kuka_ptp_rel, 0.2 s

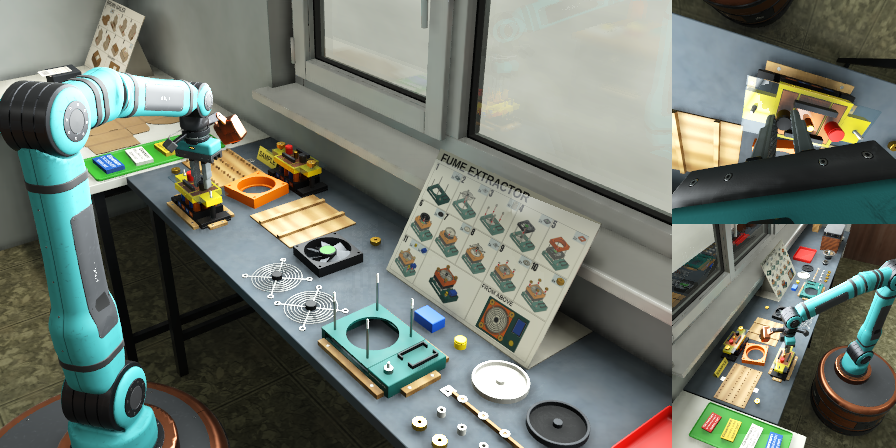R joints -56 -3 114 0 69 11, 365 455 100, 0 0 -100, -71 71 0, 20. Base. Camera 180 -1197 894, 27 83 -49, 95 -32 -2

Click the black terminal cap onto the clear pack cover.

PTP_REL {A1 -0.21, A2 0.12, A3 -0.08, A4 -0.02, A5 -0.05, A6 0.22}
GRIP(0.0)
